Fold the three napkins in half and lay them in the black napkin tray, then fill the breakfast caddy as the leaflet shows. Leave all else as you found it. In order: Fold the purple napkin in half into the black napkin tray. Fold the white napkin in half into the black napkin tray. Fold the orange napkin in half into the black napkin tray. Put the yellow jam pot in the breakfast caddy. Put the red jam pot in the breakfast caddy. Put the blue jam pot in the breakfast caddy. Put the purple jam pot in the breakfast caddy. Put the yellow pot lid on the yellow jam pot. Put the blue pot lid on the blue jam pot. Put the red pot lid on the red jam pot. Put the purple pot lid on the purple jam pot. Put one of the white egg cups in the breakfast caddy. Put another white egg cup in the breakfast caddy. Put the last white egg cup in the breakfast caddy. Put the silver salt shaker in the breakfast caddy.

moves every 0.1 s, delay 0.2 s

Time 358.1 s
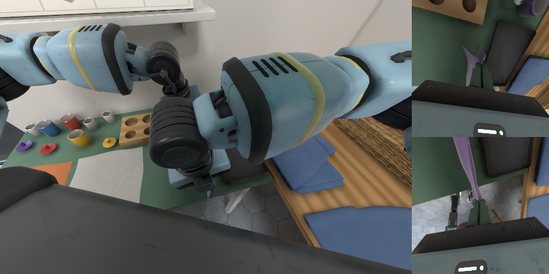C553 R503587282523597507594476526002e565520287 L489587332524597507594476525002e402526308 E512552

R534501512502500493500 L533501513502500493500
R534501514502500493500 L534501513502500492500
R533501514502500492500 L534501514502500492500e522506507
R532501514502500492500 L532501515503500493500e522504506
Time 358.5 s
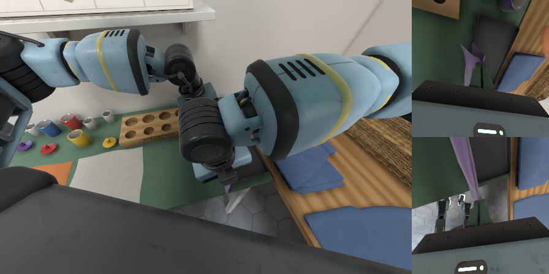C553 R517587287533594509591465524002e573518286 L503587337534594509591465525002e410529311 E512552

R531501515502500493500 L531502515503500493500e520506505
R528502514502500493500 L528502514502500492500
R525502513502500493500 L525501514502500493500
R521502513501500495500e508496496 L521502513502500495500
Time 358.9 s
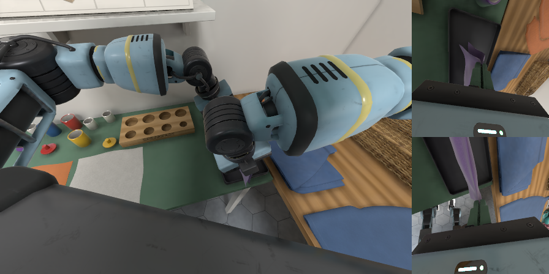C553 R531588293543589512586455523002e581517283 L518588343544589512586455523002e419532314 E512552

R518502514 L518502514
R517502516501500499500 L516502515
R516503517501500498500 L516503516500499499500
R513503516 L514503516500499498500
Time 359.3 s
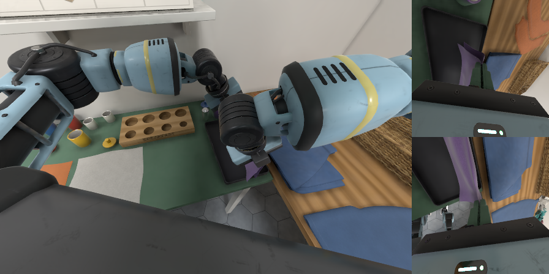C553 R541589300549586513583450523002e585516282 L527589350549586513583449522002e427535316 E512552

R511503515500500499500 L511503516501500498500
R508503512500500499500 L507503512
R505504509 L504504509501500499500
R501505506501500499500 L501506506
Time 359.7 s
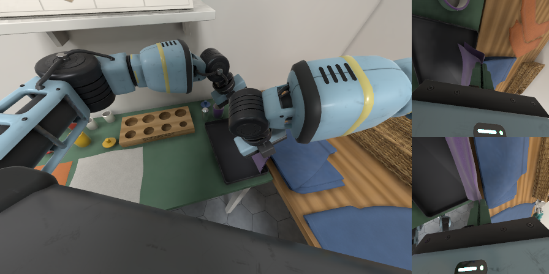C553 R546590306550585513582448522002e589517281 L532590356551585514582448522002e434538316 E512552

R499507503 L500507504
R498509502 L499508503
R499509501 L499508501
L499506500
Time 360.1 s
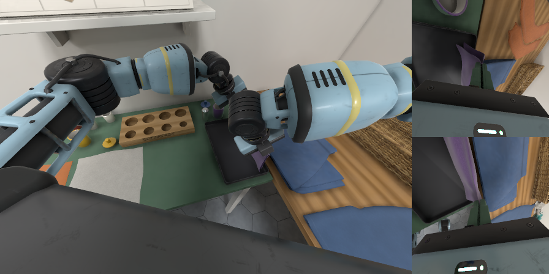C553 R547593309551585514582447522002e588519281 L533593359551585514582447522002e436540316 E512552

R500501500
hold
hold
hold
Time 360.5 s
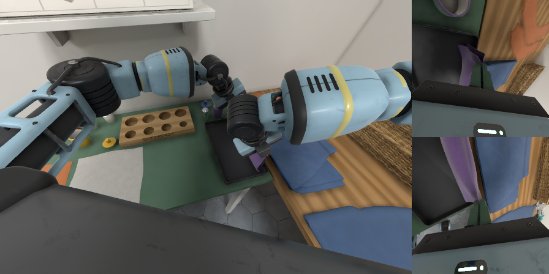C553 R547594309551585514582447522002e588521282 L532595359551585514582447522002e436542316 E512552

hold
R495500499 L496500499
R491501498 L491500498
R489501497 L489500497
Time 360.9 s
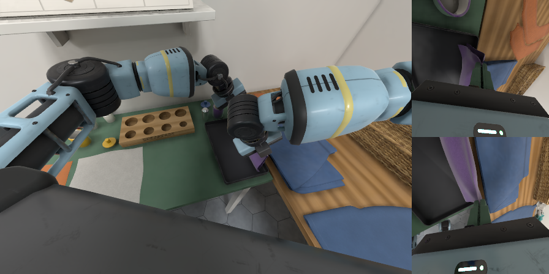C553 R546594309551585514582447522002e588521282 L532595359551585514582447522002e436542316 E512552

R490501497 L490501497
R491501497 L491502498
R492502498 L492502498
R492503498 L493503498
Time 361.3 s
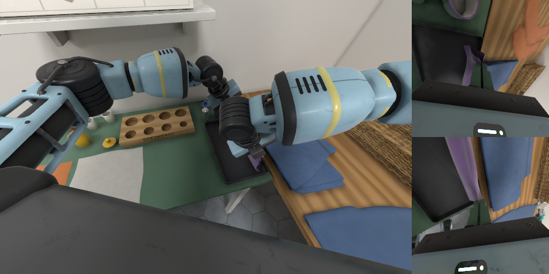C553 R542595308551585514582447522002e585521283 L528595358551585514582447522002e432541316 E512552

R492504498e492499503 L493504498
R493505498 L493505499
R494506499 L494506499e494499499
R497504499 L497504499
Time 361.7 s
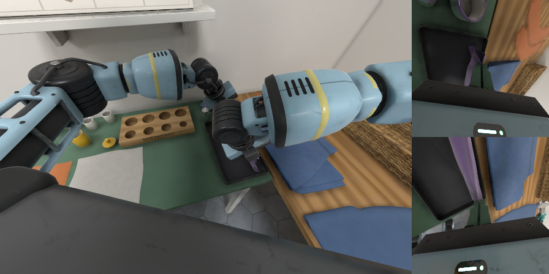C553 R538596307551585514582447522002e581521285 L524596357551585514582447522002e428542316 E512552

hold
hold
hold
hold
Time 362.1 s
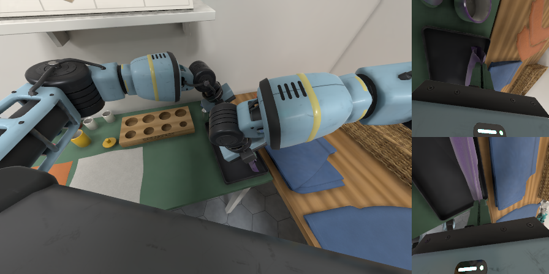C553 R537598306551585514582447522002e579522285 L523598357551585514582447522002e427542316 E512552

hold
hold
hold
R495506499 L495506499
R491512498 L490512498
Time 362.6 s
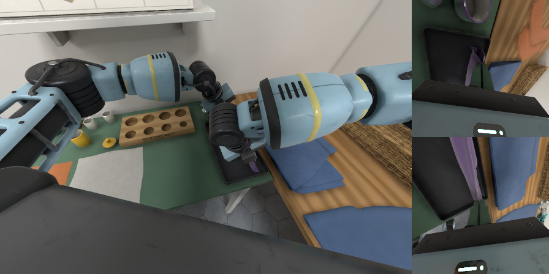C553 R537598307551585514582447522002e579522285 L523598357551585514582447522002e427542316 E512552

R489514497 L488514497
R489513497 L490513497
R490513497 L490513497
R491513497 L491513497
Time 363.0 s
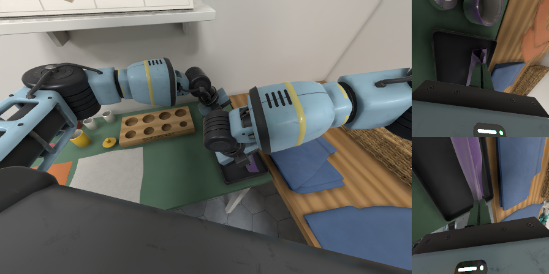C553 R534603306551585514582447522002e576525287 L520603356551585514582447522002e424544315 E512552

R491512497 L491513498
R491512498 L491512498
R492513498 L491512497
R492513497 L492512498
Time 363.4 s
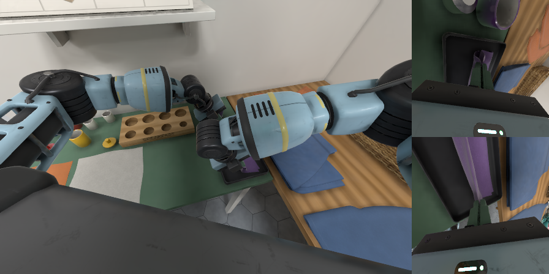C553 R529608304551585514582447522002e572530288 L515608355551585514582447522002e420546314 E512552

R492512497 L493512498
R492511498 L493512498
R493512498 L493512498
R494511498 L493511498
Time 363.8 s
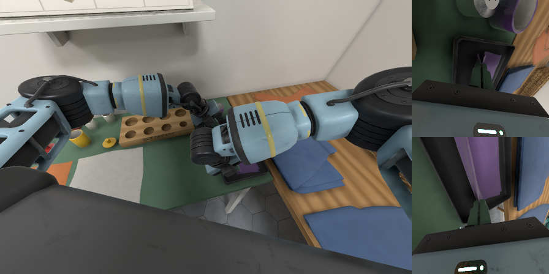C553 R526614303551585514582447522002e568534289 L512614354551585514582447522002e417549314 E512552

R496506499 L496507499
R499502500
hold
hold
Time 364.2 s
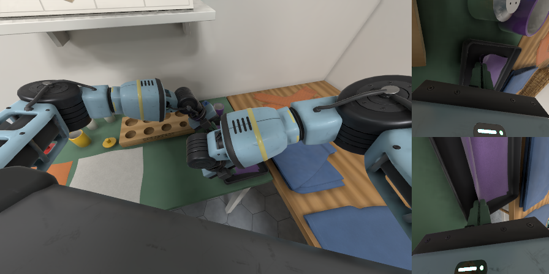C553 R524617303551585514582447522002e565537290 L510617353551584515582446522002e415551313 E512552

R500501500500500500510 L499502500500500500510
R499501500
R498501500 L498501499
R498499499 L498499499
R497499498 L497499499
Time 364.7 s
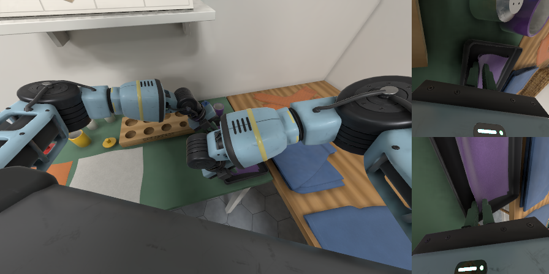C553 R523617303551585514582447522012e565537290 L509618353551585514582447522012e414551313 E512552

R495499499500500499500 L496499499500500499500
R494498499500500498500 L495497499
R494497498500500498504e490495500 L494497499500500499504
R494496498e491495500 L493496498500500498500
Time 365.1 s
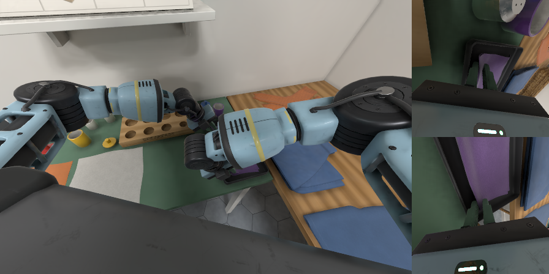C553 R522617302552584514582446522012e563538290 L508617353552584515581446522012e412551312 E512552

R493495499501500499503 L493495498500500498504
R492493498500500501500 L492493498500500501500
R491489498499500503504 L491490498499500504503
R490486497499500504500 L490486497499500505500
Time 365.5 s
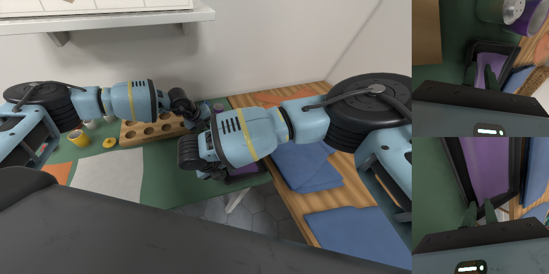C553 R519616302554583514580444522019e559536290 L505616352554583515580444522019e409551311 E512552

R490483497499500505503 L490484496499500504504
R489483496499500505500 L489483496499500504500
R489485495499500505505 L488485496498500505504e495484499
R487488495498500506500 L487487495498500507500
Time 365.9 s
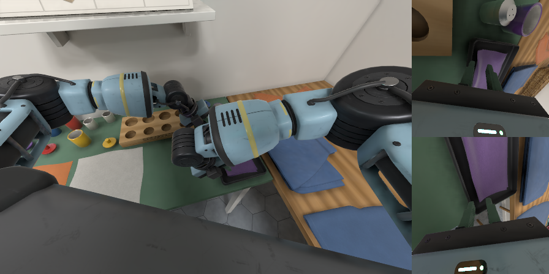C553 R515610300549586513583450522026e560533290 L501610351549586514583449523026e406546311 E512552

R484490495497500509504 L485490494497500509505
R482492494497500510500 L483491493497500510500
R481493492497500510505 L481492492497501511505
R480493492497500510500 L479494492497500511500
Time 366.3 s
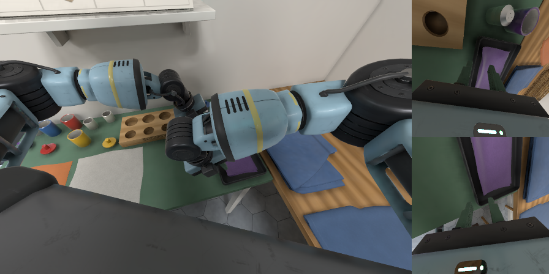C553 R509604298539591511588459524035e561531290 L495604348540591511588459524035e405540310 E512552

R480494492498500510500 L480495493497500510500
R487497495498500506500e500500500 L488497495
R496499499499500502500e499499500 L496498498
R499500500e500499500 L499500500
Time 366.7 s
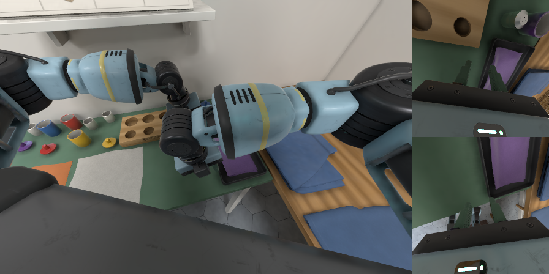C553 R500601294525597507593474525040e562533290 L486601345525597507593474525040e404535310 E512552

hold
hold
hold
R490505496499500503503 L491505496499500504503
R479509492498501507505 L481510493498501507505
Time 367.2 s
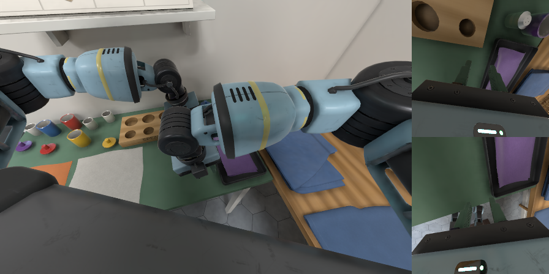C553 R499600294523597506594476525040e562532290 L485600344524597507594475525040e403534309 E512552

R474511491498501508500 L476511492498501508500
R474510491499501508500 L476510492498501508500
R475510491498501508500 L477510491498501508500
R476510491498501508505 L477510491498501508505e494498497
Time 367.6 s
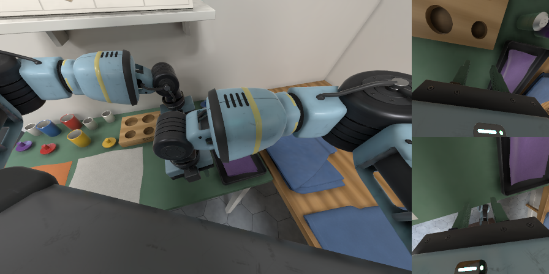C553 R492603291516599504595484525045e559536290 L478604342516599504595484525045e401534309 E512552

R475511491498501508500 L477510492498501508500e495496497
R476510492498501507500 L478509493498501507500
R485506495499501504500 L487506496
L496503498
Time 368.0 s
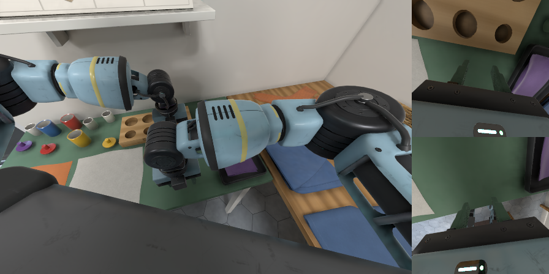C553 R481608287504600501597496524050e555542290 L468608338504600501597496524050e398534307 E512552

L500500500500500501500
hold
hold
hold
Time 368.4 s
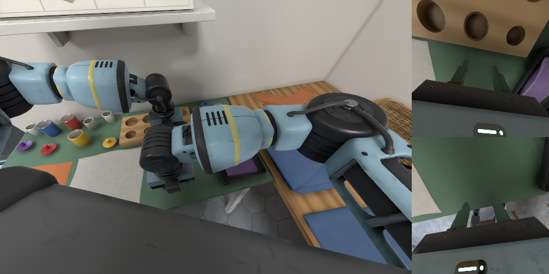C553 R477610286500600500597500523050e553544290 L465610337500600500597500523050e397534307 E512552

B499503500
B496507500
B494512500
B492517500
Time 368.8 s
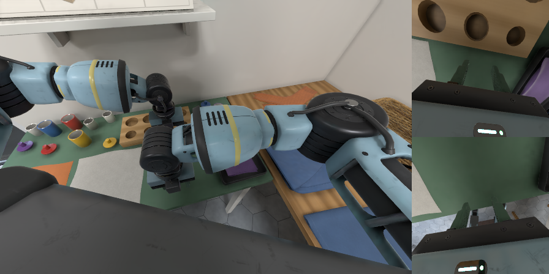C553 R477610286500600500597500523050e553544290 L465610337500600500597500523050e397534307 E512552

B489521500
B487525500
B486528501
B484531501
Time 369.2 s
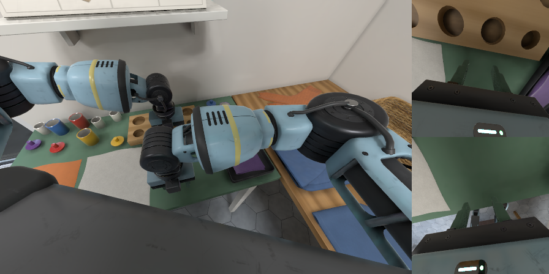C553 R477610286500600500597500523050e555544290 L465610337500600500597500523050e399534307 E512552

B483534500
B482535500
B482535500
B482536500
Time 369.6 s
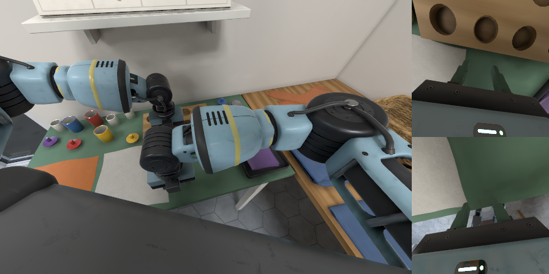C553 R477610286500600500597500523050e555544291 L465610337500600500597500523050e399534307 E512552

B482536500
B482535501
B483533501
B485530500
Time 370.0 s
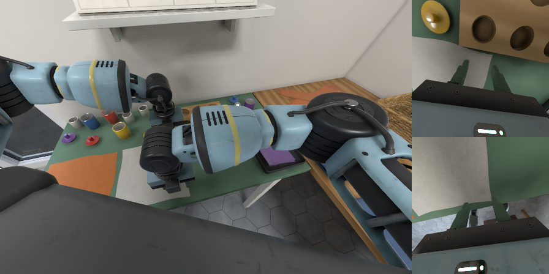C553 R477610286500600500597500523050e556544290 L465610337500600500597500523050e400534307 E512552

B486527500
L501500500 B488524500
B490520500
B492516500
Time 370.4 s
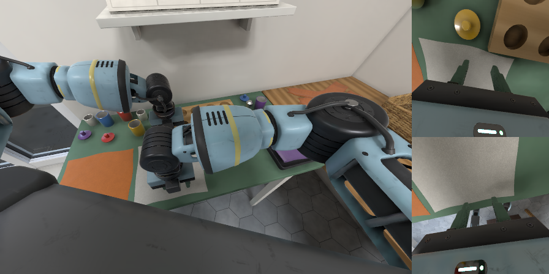C553 R477610286500600500597500523050e555544290 L465610337500600500597500523050e399534307 E512552

B494511500
R501500500 B497507500
hold
hold
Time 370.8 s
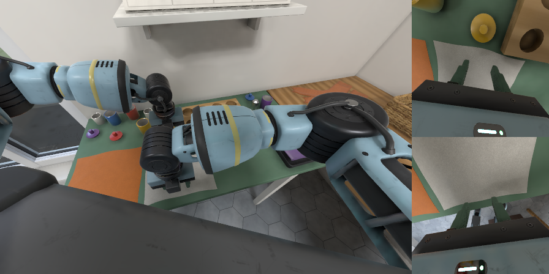C553 R477610286500600500597500523050e554544290 L465610337500600500597500523050e398534307 E512552

hold
hold
hold
hold
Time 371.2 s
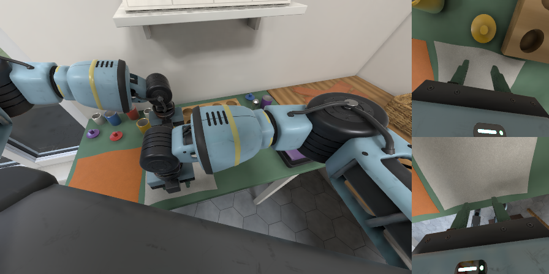C553 R477610286500600500597500523050e553544290 L465610337500600500597500523050e397534307 E512552

hold
R501508499 L500508504
R502515499 L500515507
R503517499 L500517507
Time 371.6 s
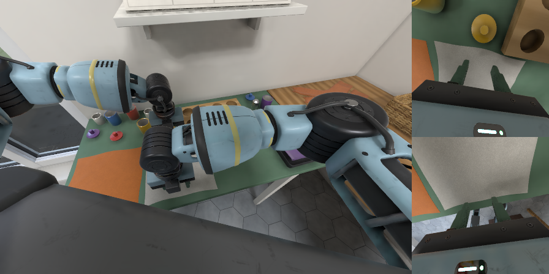C553 R477610286500600500597500523050e553544290 L465610337500600500597500523050e397534307 E512552

R503515499 L500515506
R502513499 L500513505
R501510499 L500510503
R500508500 L500508502
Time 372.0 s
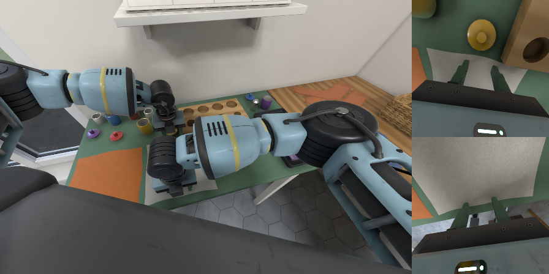C553 R478617286500600500597500523050e554548290 L465617340500600500597500523050e399538308 E512552

R500507500 L500507500
R500505500 L500506500
R500504500 L500504500
R500503500 L500503500
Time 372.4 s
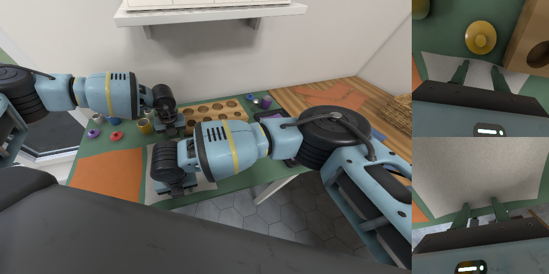C553 R478621286500600500597500523050e554550289 L465621341500600500597500523050e400540308 E512552

R500503500 L500503500
hold
hold
R500503500500500500493 L500503500500500500493
hold
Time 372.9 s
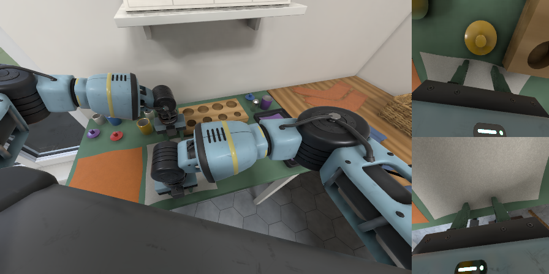C553 R478621286500600500597500523050e554551290 L465621341500600500597500523050e400541309 E512552

hold
hold
R500503500500500500495 L499503500499500500495
hold
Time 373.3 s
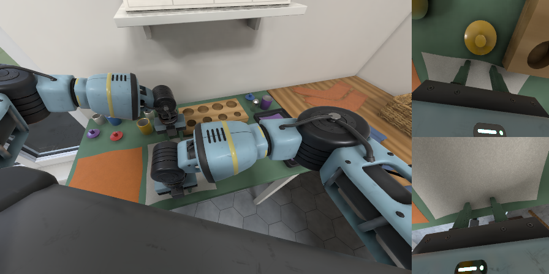C553 R478621286500600500597500523044e554551290 L465621341500600501597500523044e400541309 E512552

hold
L500503500500500500500
R500503500499500500494 L500503500500500500494
hold
hold
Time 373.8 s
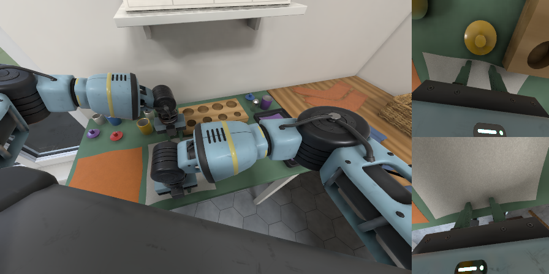C553 R478621286500600501597500523039e553551290 L465621341500600500597500523040e400541309 E512552

hold
R500503500500500500495 L499503500500500500494
hold
hold
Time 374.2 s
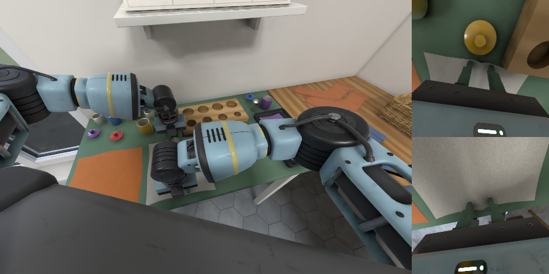C553 R478621286500600500597500523030e554551290 L465621341500600500597500523029e400541309 E512552

hold
R500503500500500500493 L499503500500500500495
hold
hold
hold
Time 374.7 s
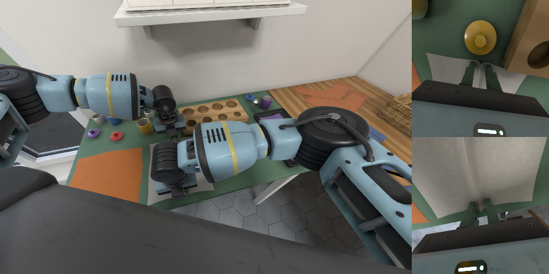C553 R478621286500600500597500523024e553551290 L465621341500600501597500523024e400541309 E512552

R500503500499500500495 L500503500499500500494
hold
R500503500500500500500
hold
R500503500500500500494 L499503500500500500495
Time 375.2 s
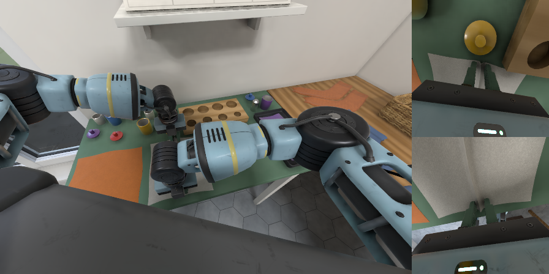C553 R478621286500600500597500523019e554551290 L465621341500600500597500523019e400541309 E512552

hold
hold
hold
R501503500500500500493 L500503500500500500493
R501503500500500500493 L500503500500500500493
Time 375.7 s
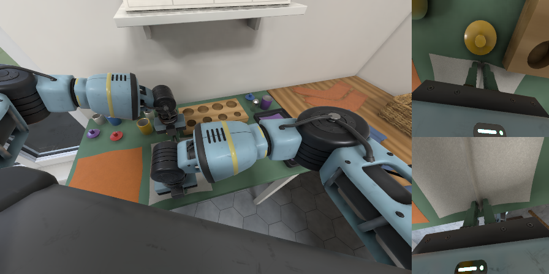C553 R478621286500600500597500523014e553551290 L465621341500600500597500523014e400541309 E512552

R500503500499500500495 L500503500500500500495
hold
hold
hold
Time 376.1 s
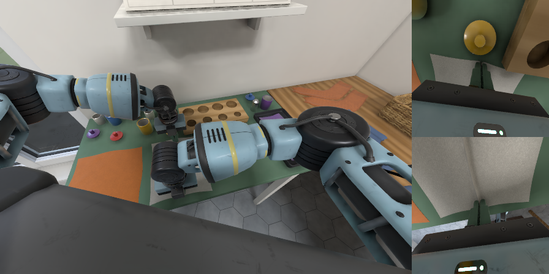C553 R478621286500600500597500523002e554551290 L465621341500600501597500523002e400541309 E512552

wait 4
R501498500 L499498500
R501493500 L499494500
R500489500 L500489500
R500486500 L500486499
R500483500e500487501 L500483499
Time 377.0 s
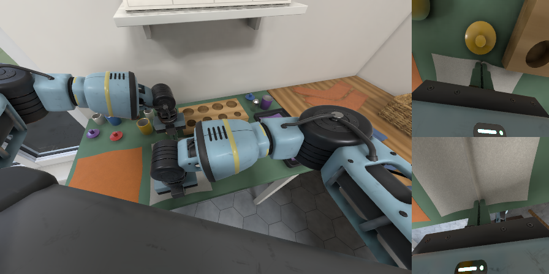C553 R478619285500600500597500523002e554550289 L465620341500600500597500523002e400540308 E512552

R500481499 L500480500
R500478498 L501477499
R501476497 L501476497e498486498
R501476496 L501476496e499484498
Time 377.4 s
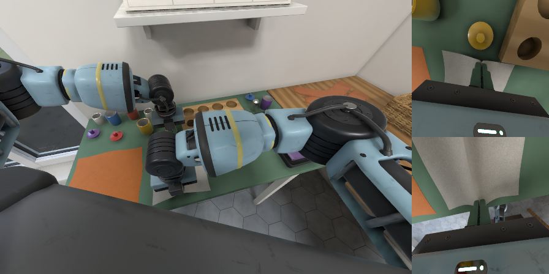C553 R478612285500600500597500523002e554546290 L465611341500600500597500523002e399537308 E512552

R501476496 L501476496e499488498
R501478496 L501479496
R501482496500500499500 L502482496
R504485496501500496500 L504485495500499496500
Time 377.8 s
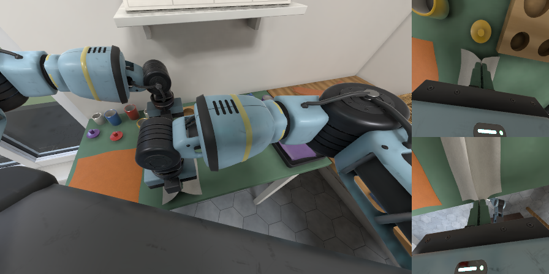C553 R479601284500600500597500523002e555540290 L465601339500600501597500523002e397531307 E512552

R508487495502499493500 L507487495501499493500
R511488495502499492500 L511488495502499491500
R515489495502499491500 L515489496502499491500
R520489496502499491500 L519489496502499491500
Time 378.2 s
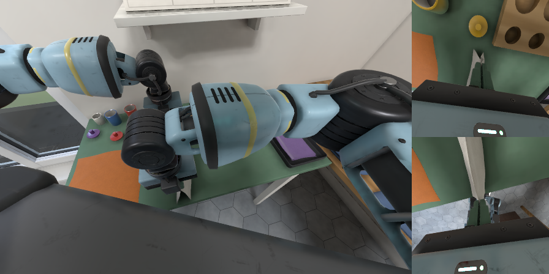C553 R481594282507600502597493524002e554535290 L468594337507600502597493524002e395529305 E512552

R524490496502499491500 L522490495502499491500
R527492495502499491500 L524492494502500491500
R528493494502499490500e507486498 L526493494502500491500e504498502
R530494494502500490500e509487498 L528494493503499491500
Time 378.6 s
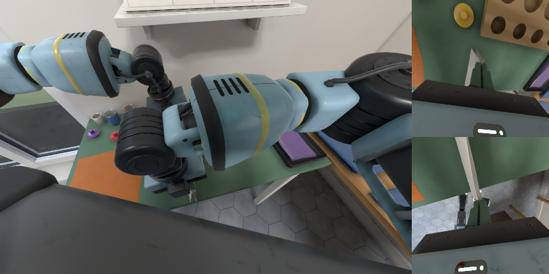C553 R491590280520598506595479525002e555529289 L476590335520598505595479525002e394529304 E512552

R528495494502500492500e510484497 L527495494502499491500
R518498496501500495500e505486497 L517498496501500494500
hold
hold
